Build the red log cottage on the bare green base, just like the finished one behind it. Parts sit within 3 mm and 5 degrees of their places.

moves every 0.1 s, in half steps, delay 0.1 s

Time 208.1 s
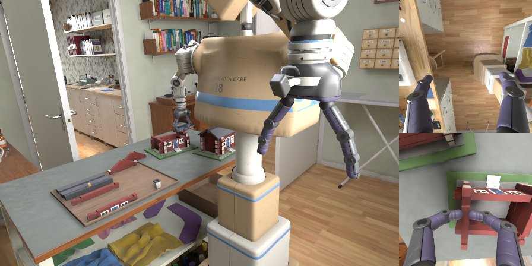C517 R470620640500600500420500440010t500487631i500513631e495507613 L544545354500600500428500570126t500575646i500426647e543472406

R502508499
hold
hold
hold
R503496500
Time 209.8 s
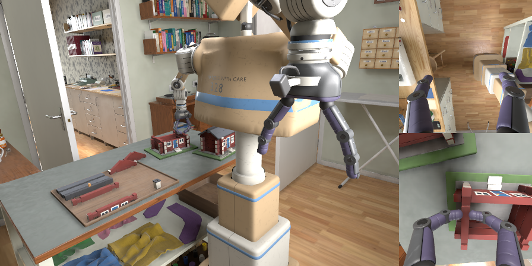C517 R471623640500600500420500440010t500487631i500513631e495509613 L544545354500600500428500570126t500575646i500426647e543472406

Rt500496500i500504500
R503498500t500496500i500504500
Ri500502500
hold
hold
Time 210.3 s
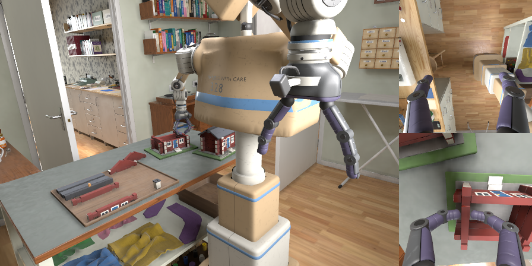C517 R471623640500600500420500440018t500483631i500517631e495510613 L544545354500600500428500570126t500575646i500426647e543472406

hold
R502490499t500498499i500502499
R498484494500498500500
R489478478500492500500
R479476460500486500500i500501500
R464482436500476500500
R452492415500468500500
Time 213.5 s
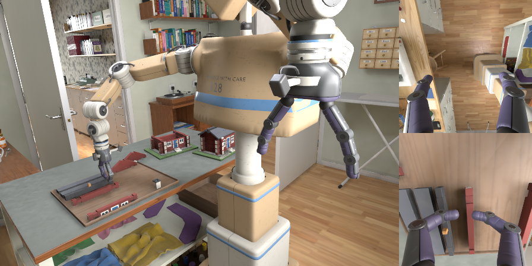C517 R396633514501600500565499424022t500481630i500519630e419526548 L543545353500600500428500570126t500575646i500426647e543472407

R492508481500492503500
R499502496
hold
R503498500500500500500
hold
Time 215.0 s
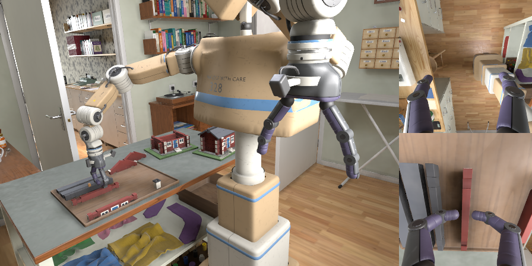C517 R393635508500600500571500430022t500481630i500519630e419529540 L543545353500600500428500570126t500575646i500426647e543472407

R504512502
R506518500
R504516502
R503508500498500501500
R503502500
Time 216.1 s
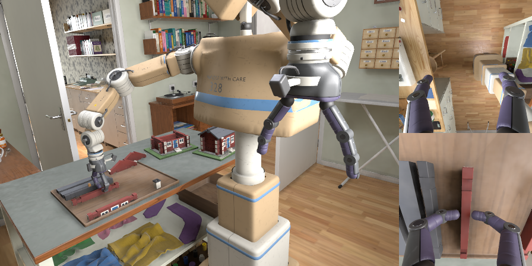C517 R393640508500600500571500430017t500483630i500517630e420532539 L543545353500600500428500570126t500575646i500426647e543472407

Rt500503500i500498500
Rt500500499i500496498
Rt500505496i500489493
Rt500509494i500482489
Rt500511493i500483489
Rt500512494i500482490
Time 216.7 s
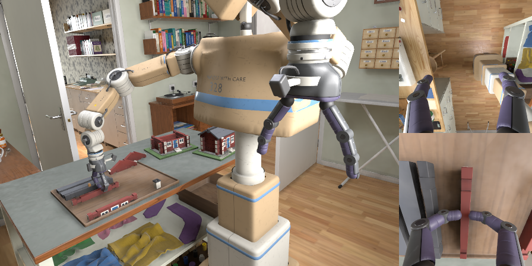C517 R393640508500600500571500430011t500485629i500513629e420532539 L543545353500600500428500570126t500575646i500426647e543472407

hold
Rt500511494
hold
hold
R503488500
R505480503
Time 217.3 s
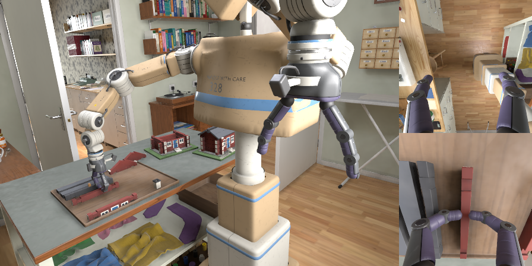C517 R393640508500600500571500430011t500486629i500513630e420532539 L543545353500600500428500570126t500575646i500426647e543472407

R510466515
R517454533500502500500
R525452557
R534458578500502500500
R540464591
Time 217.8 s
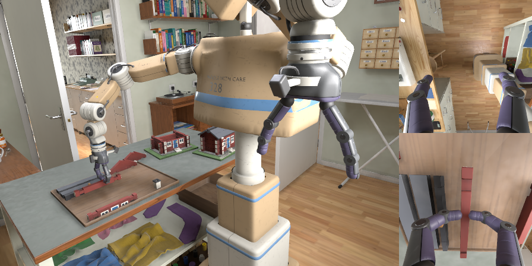C517 R395632515499600500571500429011t500486629i500513630e419526550 L543545353500600500428500570126t500575646i500426647e543472407

R541468596502504499500
R541474596
R541478596
R543480597499502498500
R542482600500504500500
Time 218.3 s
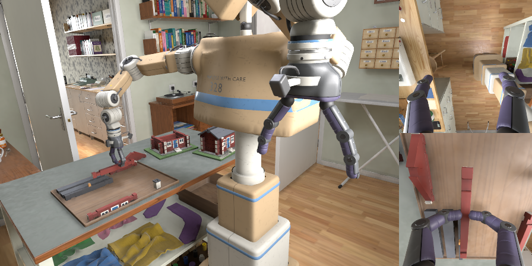C517 R405625539500600500569500428011t500486629i500513630e427520575 L544545353500600500428500570126t500575646i500426647e543472407

R543482597500504500500
R543482597e568490571
R542482600502502499500e575494568
R541482596500504500500
R543482597500504500500
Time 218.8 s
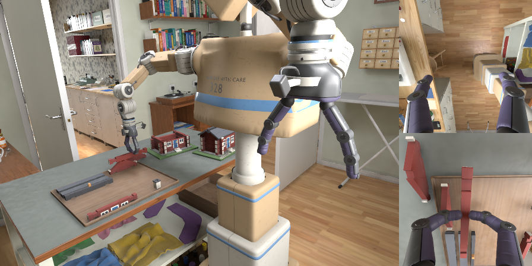C517 R416621565500600500567500426011t500486629i500513630e445516597 L544545354500600500428500570126t500575646i500426647e543472406

R543484597
R539484593502502499500
R534484584502504499500e556486526
R526488559
R517492536
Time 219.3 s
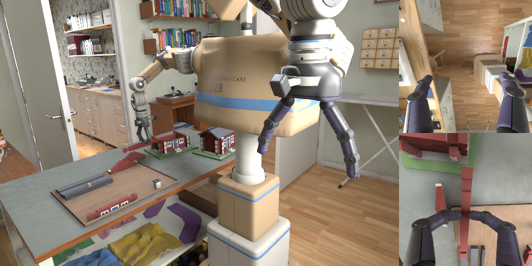C517 R426617590500600500565500424011t500486629i500513630e463512608 L544545354500600500428500570126t500575646i500426647e543472406

R509494516
hold
hold
hold
hold
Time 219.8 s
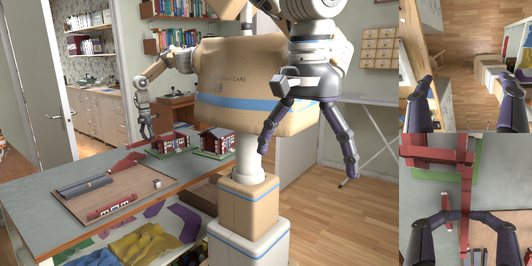C517 R427616595500600500565500424011t500486629i500513630e466511609 L543545353500600500428500570126t500575646i500426647e543472406

Re488484495
Re474464488
Re467458483
Re469464482
Re472466482
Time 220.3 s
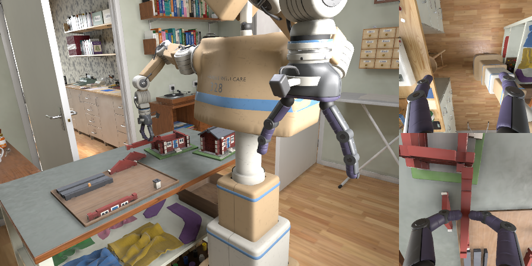C517 R427617595501600500565500424011t500486629i500513630e462506607 L543545353500600500428500570126t500575646i500426647e543472406

Re469468479
Re468472477
R503498500498500501500e471474478
Re469478476
Re467480473
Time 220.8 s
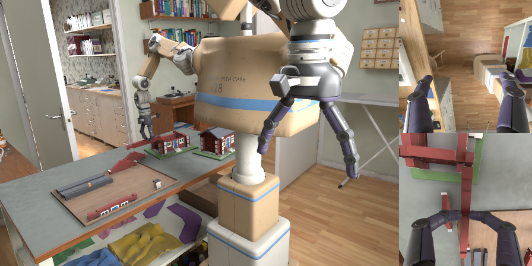C517 R427617595500600500565500424011t500486629i500513630e454498601 L543545353500600500428500570126t500575646i500426647e543472406

Re470482473
R503496500e470488473
Re474486475
Re478492480
hold
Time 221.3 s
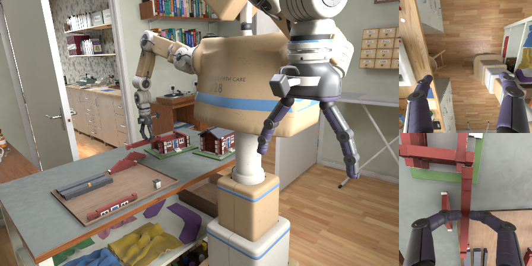C517 R427617595500600500565500424011t500486629i500513630e447493595 L543545353500600500428500570126t500575646i500426647e543472406

hold
hold
R505492503
R507488512
R516486534
R526484559500502500500
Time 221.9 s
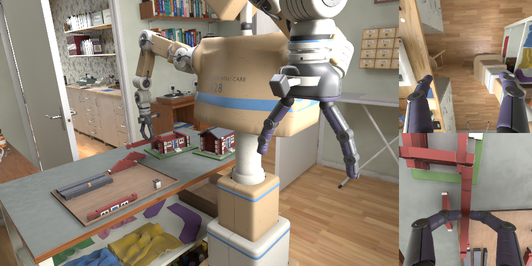C517 R428616595500600500565500424011t500486629i500513630e446492593 L543545353500600500428500570126t500575646i500426647e543472406

R534488578
R541492589500504500500
R542496593
R540496591501502502500i500481488
R540494591501502502500
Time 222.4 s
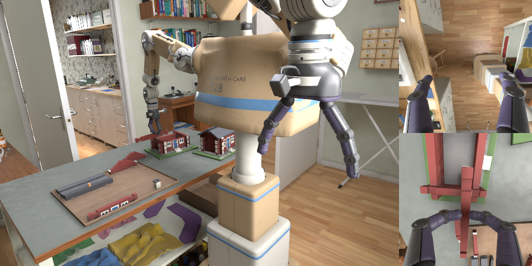C517 R436614615501600500563499422011t500486629i500513630e448492595 L544545354500600500428500570126t500575646i500426647e543472406

R540494591501504502500
R533496577
R525496560e522522520
R521496553e557510536
R521500550e580512545
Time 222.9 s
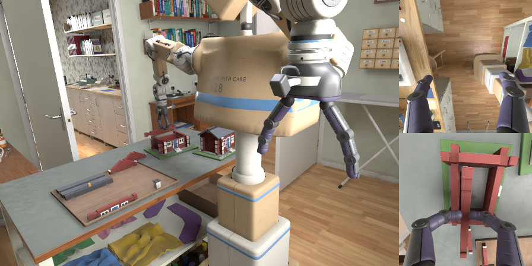C517 R444614636500600500562500421011t500486629i500513630e452499600 L544545354500600500428500570126t500575646i500426647e543472406

R526508549500502500500e587530544
R525514542e571544535
R515516521500502500500e537540519
R505510506502502499500e515526508
R501504502e503514503
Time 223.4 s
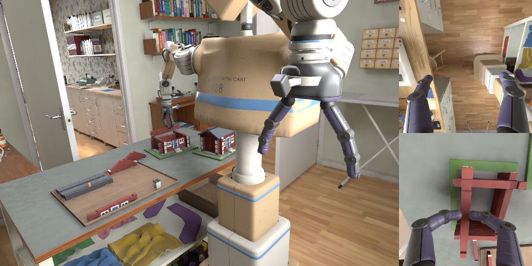C517 R449617647499600499561500420011t500486629i500513630e470506610 L544545354500600500428500570126t500575646i500426647e543472406

hold
hold
hold
hold
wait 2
R502500499498500501500
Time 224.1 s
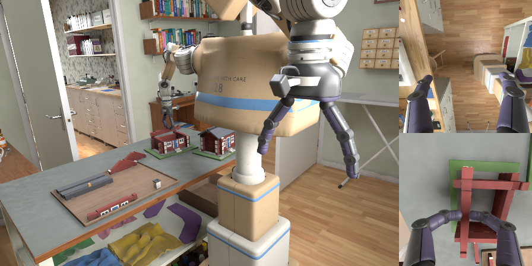C517 R449618648500600500560500420011t500486629i500513630e471507610 L544545354500600500428500570126t500575646i500426647e543472406

R502504499498500504500
R500510500498498504500
R501516502498498504500
R502516499
R503510497
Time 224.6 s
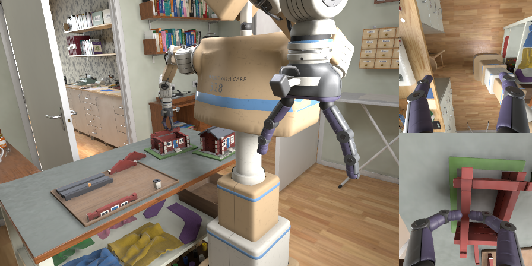C517 R449621648498600499561500421011t500486629i500513630e473511611 L544545354500600500428500570126t500575646i500426647e543472406

R504502499
hold
hold
hold
R503500500t500506497i500490494
R503502500t500501500i500499500
